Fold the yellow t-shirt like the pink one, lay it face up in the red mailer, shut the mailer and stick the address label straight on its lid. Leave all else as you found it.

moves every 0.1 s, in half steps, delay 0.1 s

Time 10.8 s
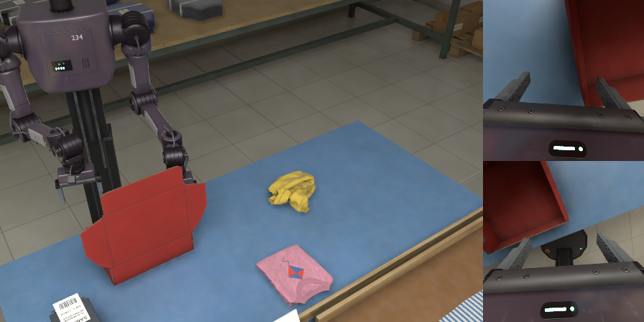C536 R367781583500600500403500475110e309750649 L442814612500600500403500475110e406751694

R499498502 L499498502
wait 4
R467496499494500498500 L500472500494500498500
R437492495488500496500 L504448498488500496500
R426492494485500497500 L504440498485500494500e480498518
R425492491485500497500 L505444496485500494500e484498516
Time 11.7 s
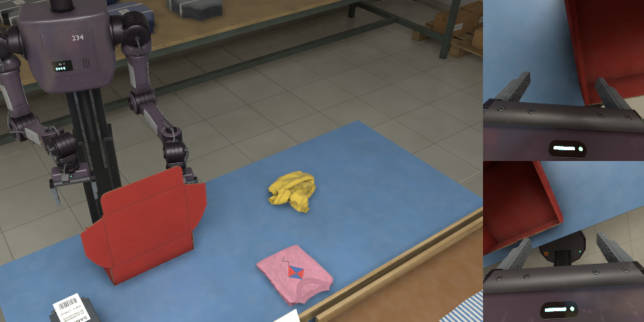C536 R361780582501600496403500475110e304751652 L443808611501600496403500475110e403751696

R429494487485500497500 L505450493485500497500e485498507
R431494483485500497500 L507456490487500498500e486498502
R500500500500500500500 L500500500500500500500e502500497
hold
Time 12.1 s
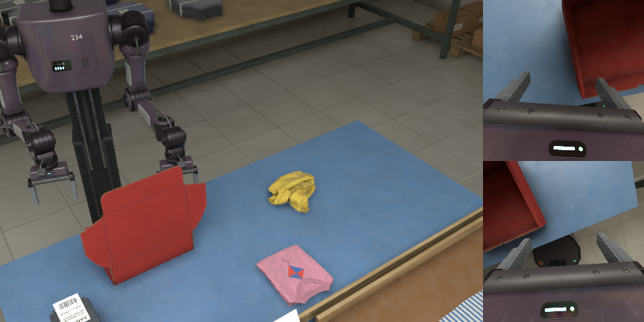C536 R345779579504599484403500475110e295751660 L444797610504599484403500475110e399751698

hold
hold
hold
hold
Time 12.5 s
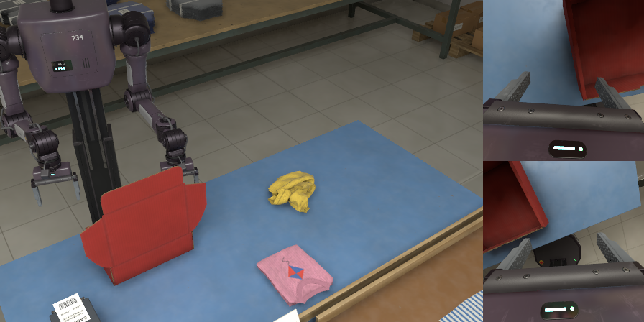C536 R349779580503599487403500475110e297751658 L444800610503599487403500475110e400751698

B500501500
B500506502
B500512504
B499518506
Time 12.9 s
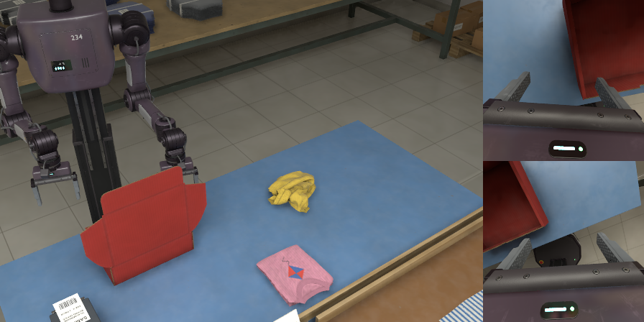C536 R350779580503599487403500475110e298751658 L444799611504599487403500475110e401751698

B499524507
B499530508
B499535510
B498539512
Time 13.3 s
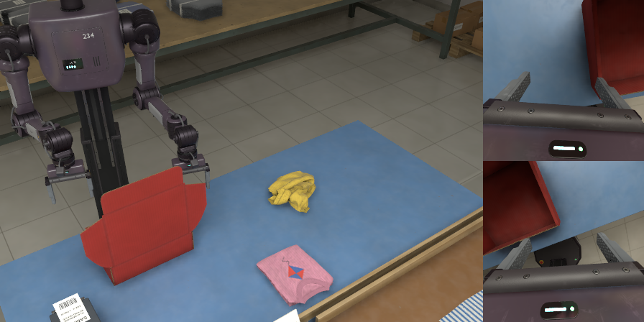C536 R362779583504599487404500473110e308751660 L456799616504599487404500473110e411751702

B498543513
B498548514
R502498504 B498552516
B498555517
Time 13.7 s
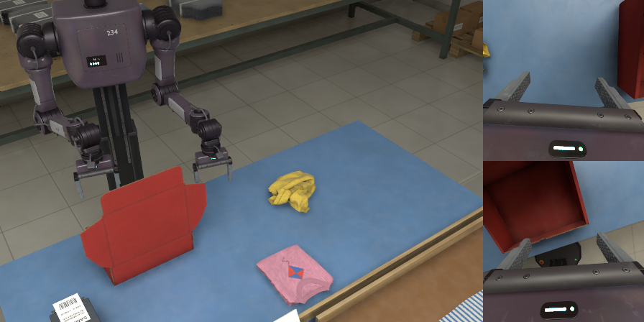C536 R385779589504599487405500469110e328751664 L478799626504599487405500469110e429751711

B497557517
B497560518
B497562519
B497563519
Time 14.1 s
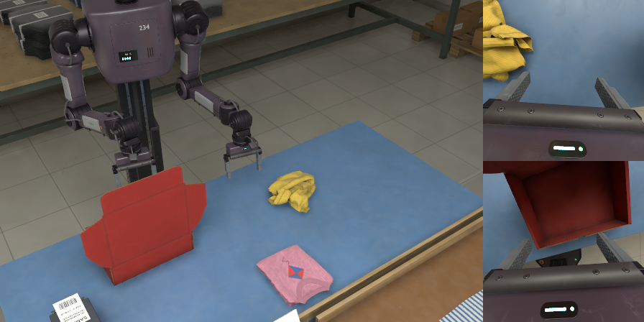C536 R415779599505599488407500464110e354751670 L506799640505599487407500464110e452751723

B497563519
B498563519
B498563519
B497562518
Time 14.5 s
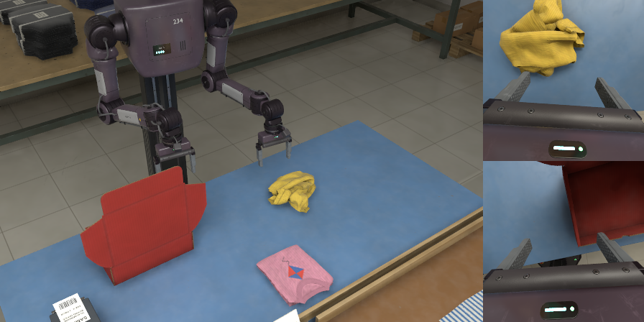C536 R447779612505599488409500459110e382751679 L536799659506599487409500459110e477751737

B497560518
B497558518
B498556517
B498553516
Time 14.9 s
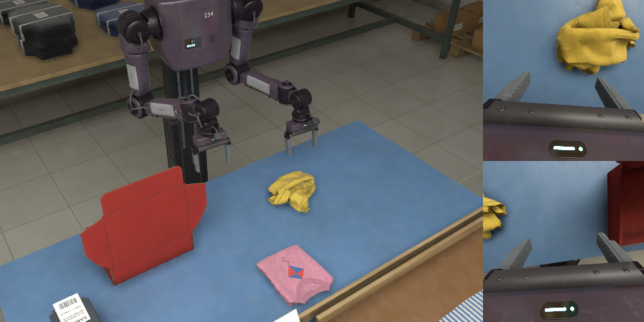C536 R478779626506599488411500454110e408751689 L563799677506599488411500453110e500751752

B498549515
B498545513
B498540512
B498536511
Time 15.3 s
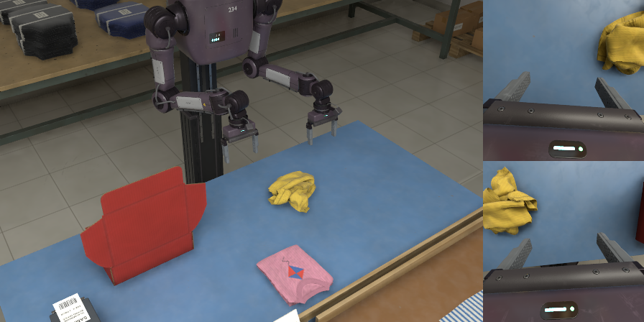C536 R502779639506599488414500450110e430751699 L585800694507599488414500449110e518751766

B499531509
B500525507
B500519506
B499514504
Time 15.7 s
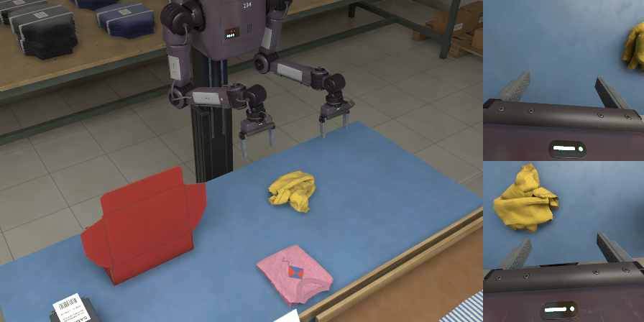C536 R517779648507599488415500447110e443751705 L598799705507599488415500447110e530751775

B499508502
hold
hold
hold
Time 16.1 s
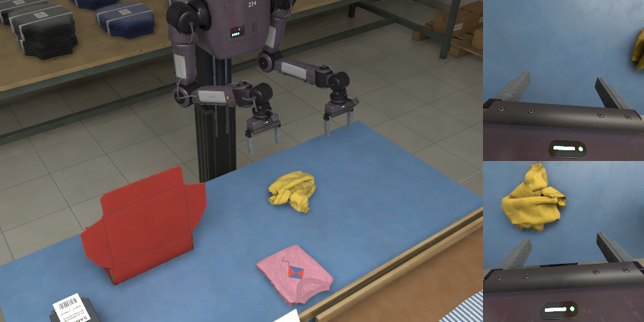C536 R521779650507599488416500446110e447751707 L602799708507599488416500446110e533751778

hold
hold
hold
hold
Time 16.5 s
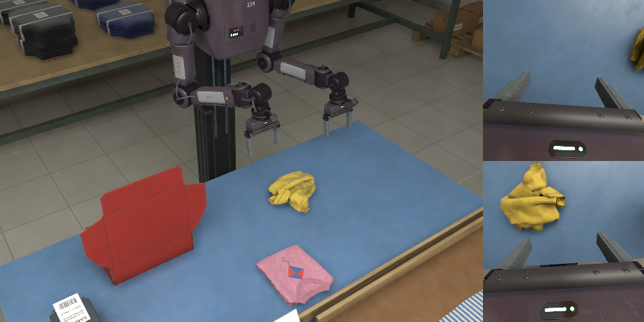C536 R521779650507599489416500446110e447751707 L601799708507599488416500446110e533751778

hold
hold
E496500
E477498
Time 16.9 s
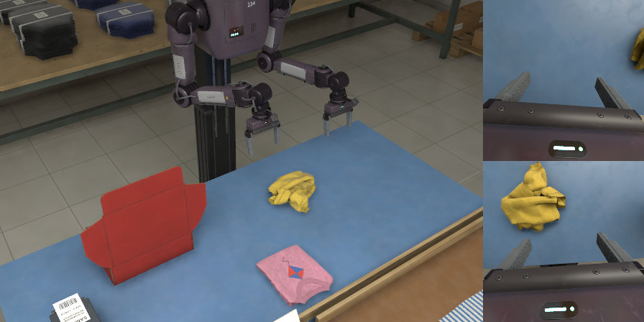C536 R521779650507599489416500446110e447751707 L602799708507599488416500446110e533751778

E449495
E427492
E425492
E445494
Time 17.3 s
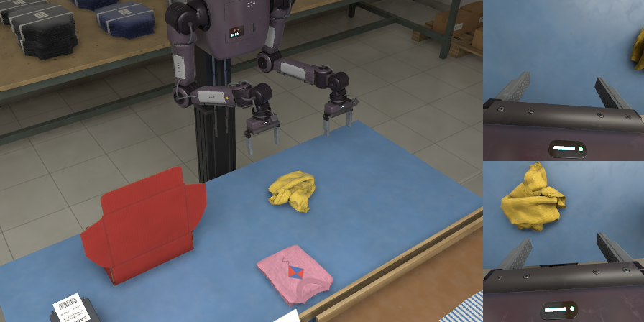C536 R521779650507599489416500446110e447751707 L602799708507599488416500446110e533751778

hold
hold
hold
hold
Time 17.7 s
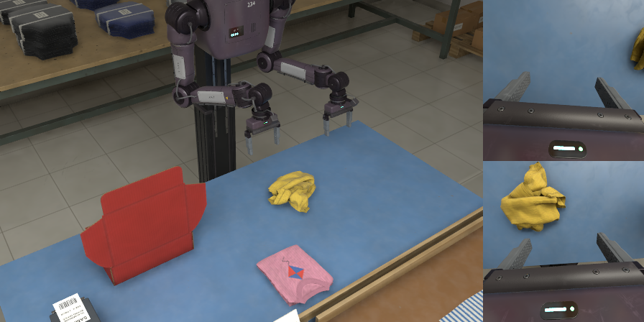C536 R521779650507599489416500446110e447751707 L602799708507599488416500446110e533751778

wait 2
R502524471497490493500
R505550439491480487500
R506556438491476485500
R508548450491474485495
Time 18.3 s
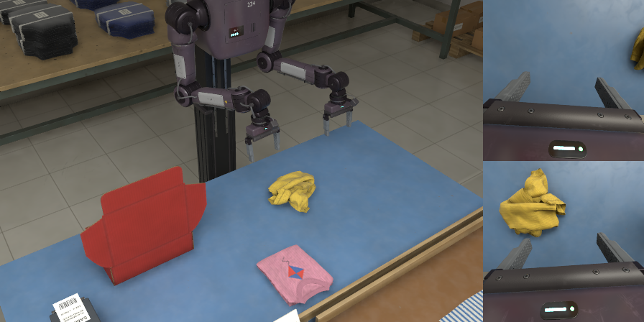C536 R522785643512598487420502440110e449751709 L602799708507599488416500446110e533751778

R509538470494470491500
R509530486497466498490
R508526491497464498500
R507526493498464499495
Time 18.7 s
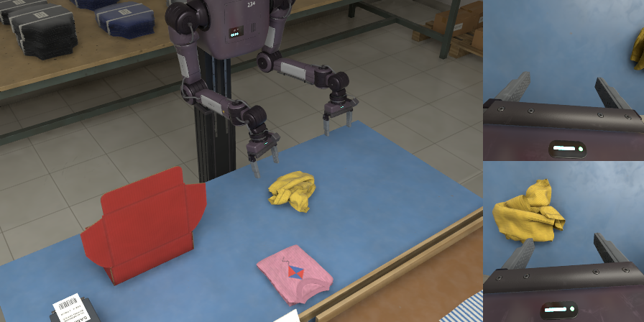C536 R524794635522597487436504423100e455751712 L602799708507599488416500446110e533751778

R507526493498464499500
R505524492497464501495
R504522493497466501500
R504520493498466499495
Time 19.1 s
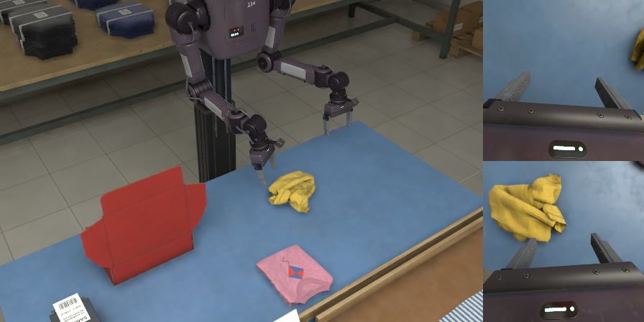C536 R526800633525596492460503408090e460750711 L602799708507599488416500446110e533751778

R504522498500464500500
R506520499498464499495
R506518499498464499500
R504516498497466501495
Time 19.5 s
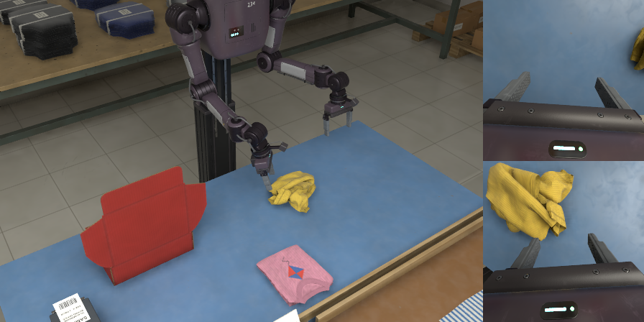C536 R527805632527596499486502401080e464750707 L602799708507599488416500446110e533751778

R503514499497466501500
R502512501500464500495
R502510501500464500500
R503510502498464499495
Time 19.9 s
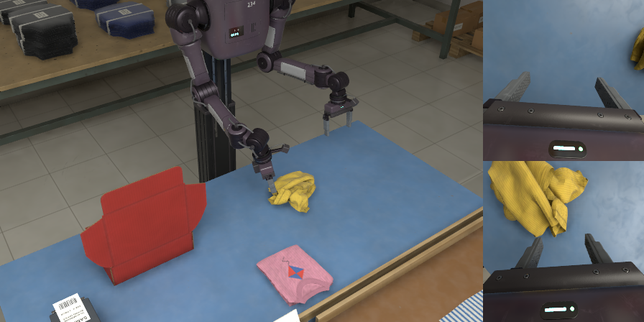C536 R528809632526596505514501401070e466749702 L602799708507599488416500446110e532751778

R502508501498466499500
R502504504497466501495
R501502506499464502500
R501500506500466500500
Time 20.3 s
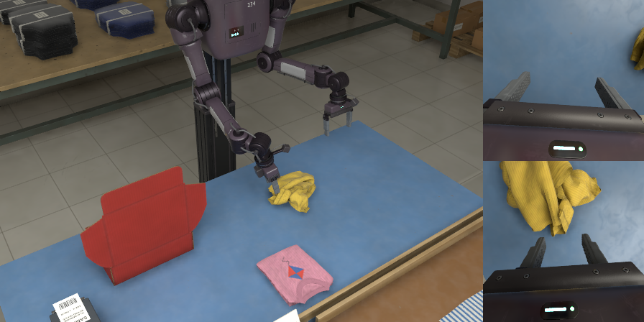C536 R529811632524596511540500408060e468747697 L602799708507599488416500446110e532751778

R502500504498480499500
hold
R496498502500500500500
hold
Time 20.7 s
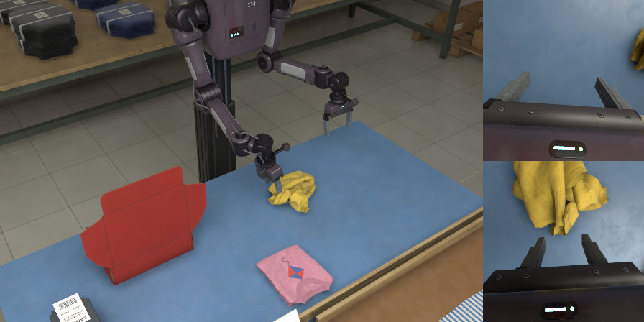C536 R530811633522597514555500416060e469746694 L602799708507599488416500446110e532751778

R499498502
hold
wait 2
R498498503
hold
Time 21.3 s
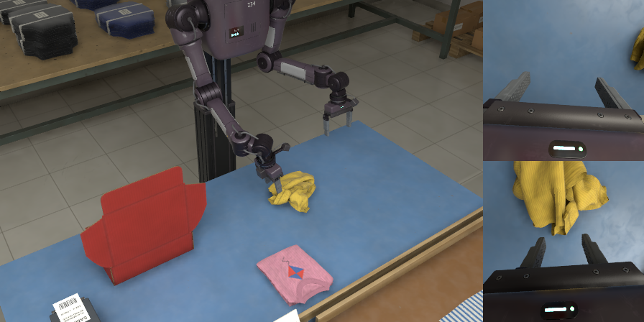C536 R530811633522597514554500416060e469746694 L602799708507599488416500446110e532751778

hold
hold
R540498504505498503496
R581498506509498508493
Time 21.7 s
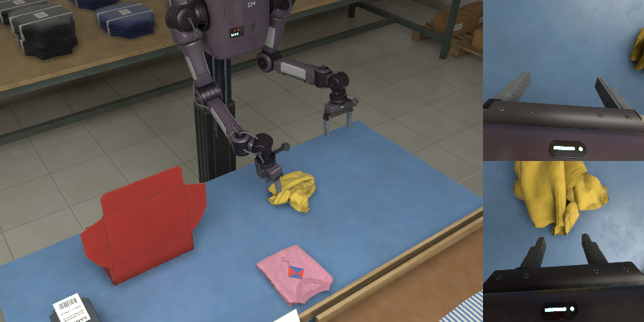C536 R531811633521597515554501416060e469746695 L602799708507599488416500446110e532751778

R591498506509498508500
R580500508509500508500
R569498511510500506494
R556498512510498506493
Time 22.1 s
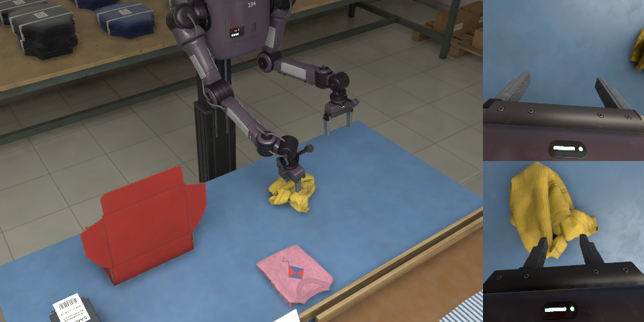C536 R550812634515596523555511417049e479738683 L602800708507599488416500446110e533751778

R540498511509498508500
R527500510507498507500
R517504511505498503500
R508510510
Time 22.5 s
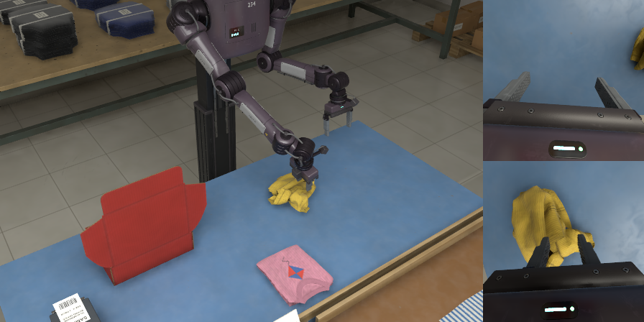C536 R559812636509595529556520419046e490725673 L602799708507599488416500446110e532751778

R502518511
R501520510498502499500e521482504
R498516511e518492513
R492510512500500500500e511494505
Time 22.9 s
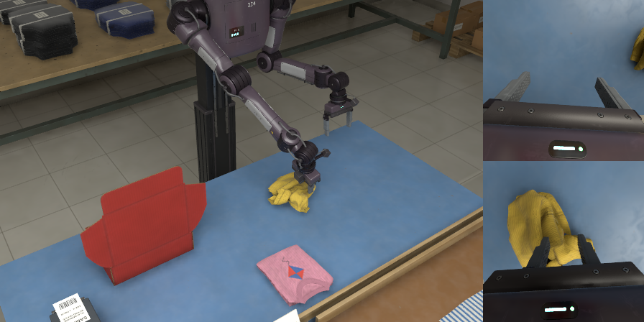C536 R561817638509595530555520419046e495718671 L602799708507599488416500446110e532750778

Re506494499
hold
hold
hold
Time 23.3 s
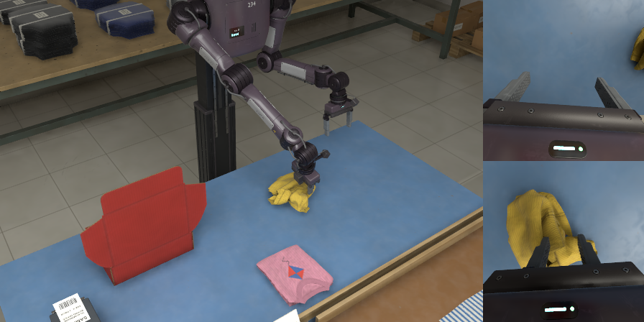C536 R561818638509595530555520419046e496717671 L602799708507599488416500446110e532751778

hold
hold
R494502501495502497500e482536517
R494508506492502495500e465566537
R489510514490500494500e464562539
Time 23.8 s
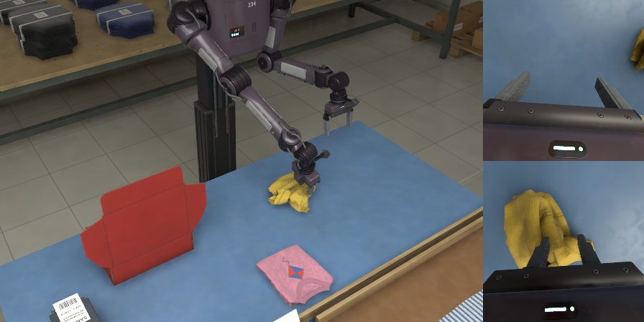C536 R561819638510596527555517418046e495721673 L602800708507599488416500446110e532750778

R490508512488500492500e468544527
R494510510490500494500e475528520
R496510507492502495500e483522515
R497504505495502497500e490510508
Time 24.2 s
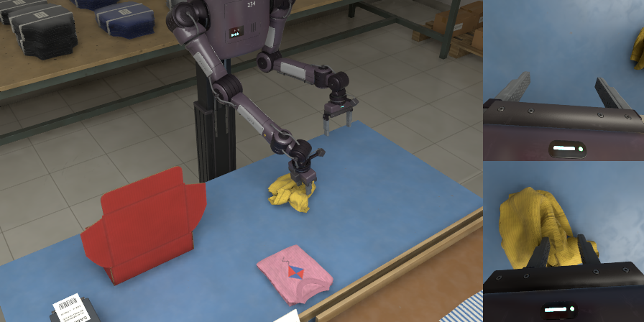C536 R560821640515597519555508417046e487733681 L602799708507599488416500446110e532751778

hold
hold
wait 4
R496496502
hold
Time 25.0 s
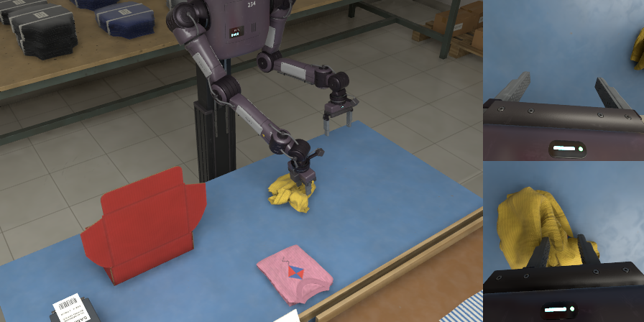C536 R560822640516597518555506417046e486734683 L602799708507599488416500446110e532751778

hold
hold
R497498501498500499491
hold
R496498502
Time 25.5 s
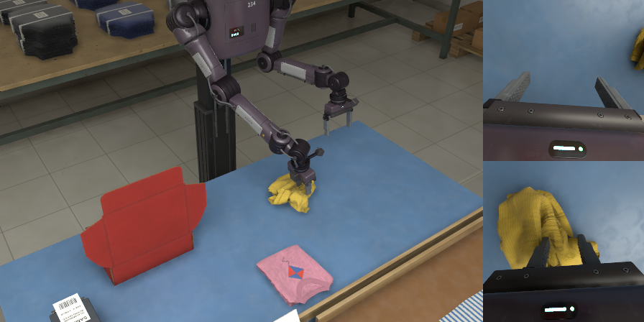C536 R560821640516597518555506417046e485735683 L602799708507599488416500446110e532751778

hold
R496500502501500498490
hold
hold
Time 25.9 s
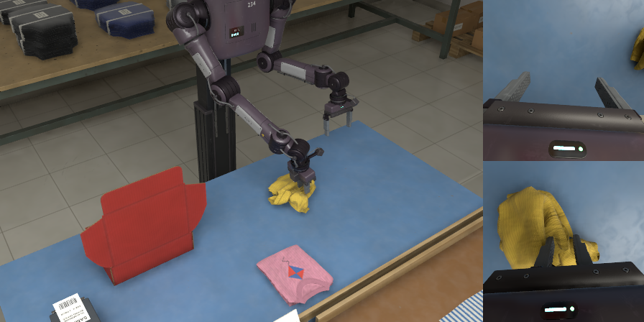C536 R560822641517597518555506417027e485735683 L602799708507599488416500446110e532751778

hold
R497496501500500500491
hold
hold
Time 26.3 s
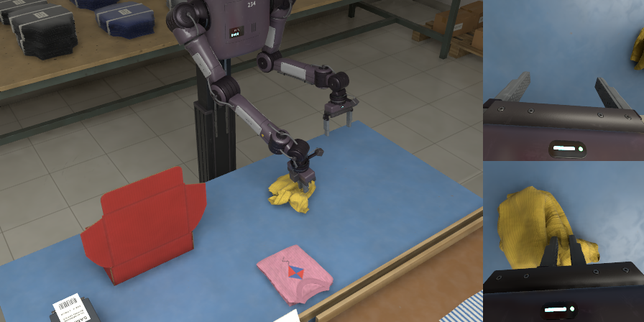C536 R560822640517597518555506417018e485735683 L602799708507599488416500446110e532751778

hold
R496498502500500500491
hold
hold
hold
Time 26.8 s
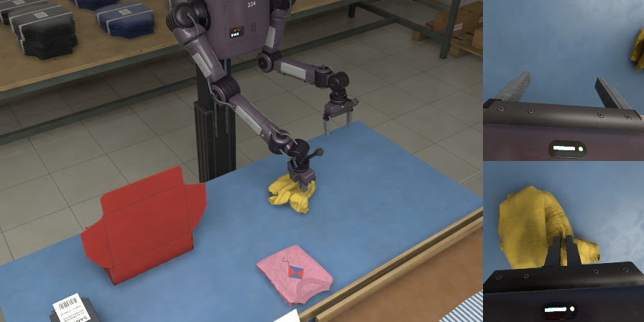C536 R560822641517597518555506417009e485735683 L602799708507599488416500446110e532751778

R499498502500500500495
hold
hold
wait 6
Re500490478
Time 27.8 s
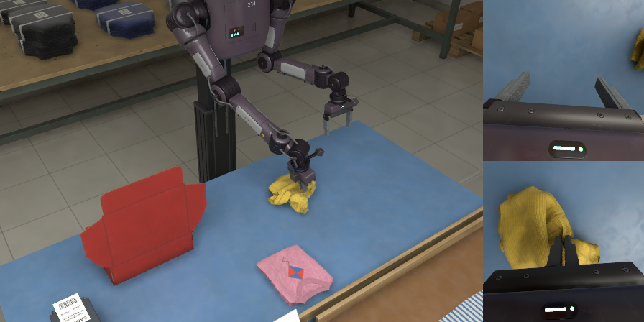C536 R560822641516597518555506417004e485735683 L602799708507599488416500446110e532751778

Re498484466
Re502478463
Re506474464
Re509470463
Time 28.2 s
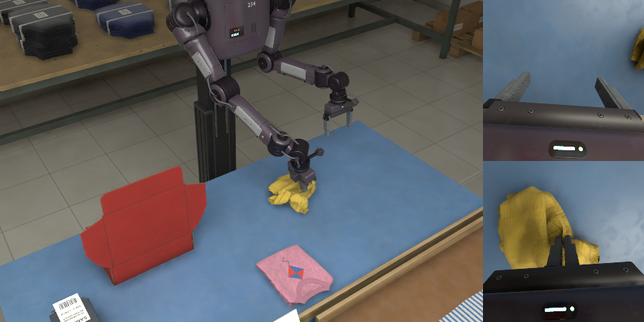C536 R560822641516597518555506417004e485733678 L602799708507599488416500446110e532751778

Re513466465
Re518464469
Re522460473
Re527456479
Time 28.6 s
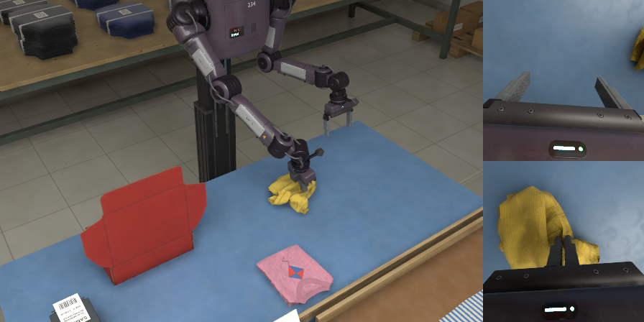C536 R560822641516597518555506417004e486727671 L602799708507599488416500446110e532751778

R497494501e530458483
R497472501499500494500e493490481
R495450504499502490500e449526480
R491442511502502489500
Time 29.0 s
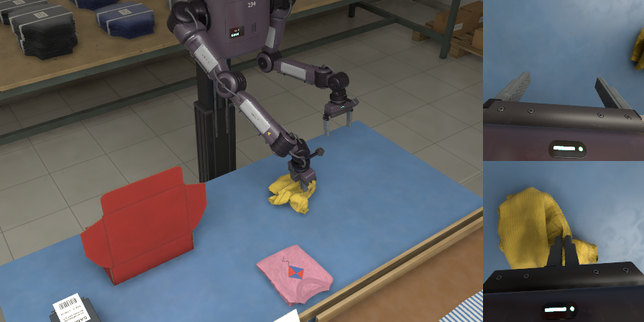C536 R560819640518597517555505416004e489721667 L602800708507599488416500446110e532751778

R491438506501502487500
R493436503501502487500
R496438502500502488500
R499438502500504488500
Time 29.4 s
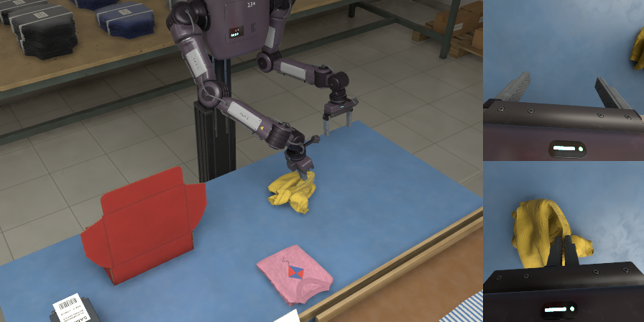C536 R559806641527595517554500416004e475728664 L601799708507599488416500446110e532751778

R497438501500504488500
R496438500500502488500
R497436501500502488500
R497438498500504486500
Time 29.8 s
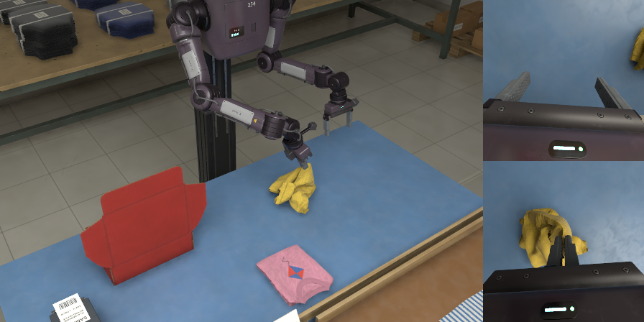C536 R559793641536592516551495414004e468731664 L602799708507599488416500446110e532751778

R498436496497506482500
R498434496496508481500e458500488
R498434496496508481500e451490476
R496434495496508481500e452484474
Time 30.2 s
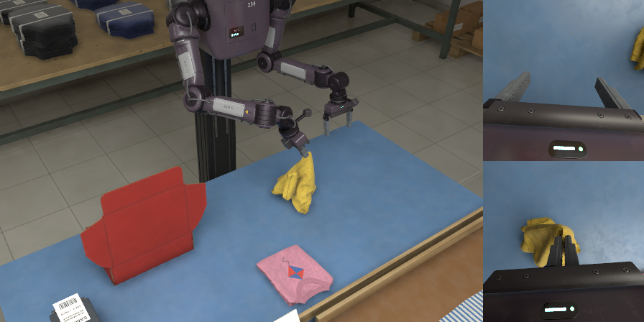C536 R559779640548587513546488412004e460732663 L602799708507599488416500446110e532751778

R496434495496508481500e452482474
R496432495496508481500e456482477
R495432497497508482500e465490487
R495432497497508482500
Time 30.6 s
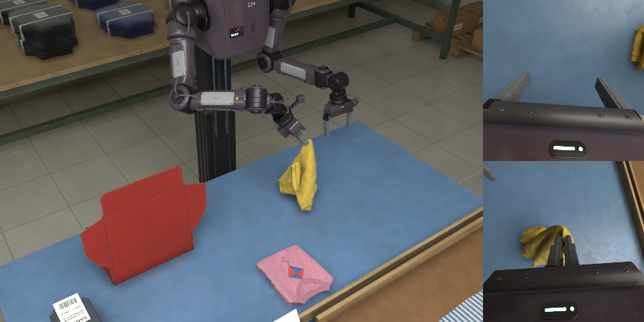C536 R558764638560580506538478410004e449729658 L602799708507599488416500446110e532751778

R496432495495508482500
R496430495495508482500
R498430496496508481500
R498430496496508481500
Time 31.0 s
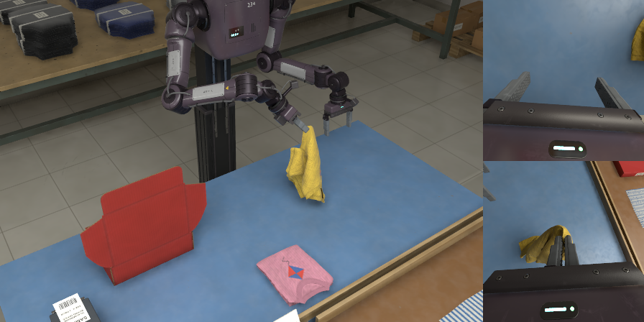C536 R557749637571571500529471409004e443729658 L602799708507599488416500446110e532751778

R498430496495506482500
R497430498495506482500
R497428498493506481500
R498428496493506481500
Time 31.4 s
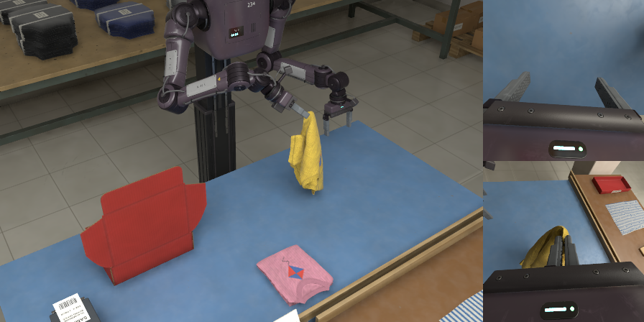C536 R557734636580560493520464409004e440729658 L602799708507599488416500446110e532751778

R497428498495506482500
R498426499495506482500
R499426497493508481500
R498426499493508481500
